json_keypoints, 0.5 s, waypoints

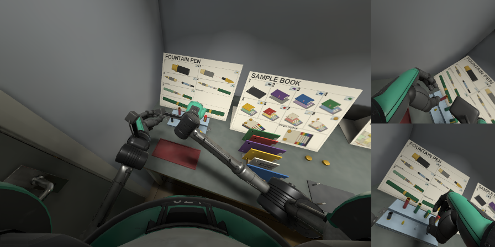R 480 -16 127, 36 3 -93, 87 -37 33, 4, tips 18 33 107, 18 61 108, 7 43 75, -10 40 66, -21 39 60. L 428 119 184, 74 -56 -37, -54 -82 16, 20, tips 15 -30 124, 24 -64 126, 6 -65 125, -10 -40 66, -21 -39 60. Base. Head 1 50. Camera 99 1 572, 60 1 -80, 2 -100 0
{"right": {"points": [436.8, -19.9, 238.9, 470.0, -11.8, 123.3, 490.8, -20.6, 131.1], "thumb": [17.5, 33.2, 106.6], "index": [18.0, 60.8, 108.1], "middle": [6.5, 43.4, 74.7], "ring": [-9.6, 40.4, 65.9], "little": [-21.3, 38.9, 59.6]}, "left": {"points": [339.3, 185.7, 228.9, 417.4, 102.1, 187.4, 439.0, 134.9, 181.0], "thumb": [15.2, -29.6, 124.3], "index": [23.9, -64.0, 125.7], "middle": [6.5, -64.7, 125.4], "ring": [-9.8, -40.0, 66.2], "little": [-21.2, -39.0, 59.6]}, "base": [0.0, 0.0, 0.000], "head": [0.018, 0.874]}

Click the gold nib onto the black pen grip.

{"right": {"points": [476.3, 33.3, 211.1, 492.8, 28.6, 91.7, 515.6, 23.8, 97.5], "thumb": [17.2, 33.0, 106.7], "index": [18.2, 59.7, 107.7], "middle": [6.1, 44.0, 74.8], "ring": [-9.8, 39.8, 65.9], "little": [-20.6, 38.7, 59.9]}, "left": {"points": [323.0, 174.0, 167.8, 412.6, 111.4, 114.1, 428.1, 148.8, 111.8], "thumb": [15.1, -28.4, 124.4], "index": [23.8, -63.6, 125.2], "middle": [6.6, -64.8, 125.5], "ring": [-9.8, -40.0, 65.9], "little": [-21.1, -38.8, 59.9]}, "base": [0.1, -0.1, 0.000], "head": [0.017, 0.874]}
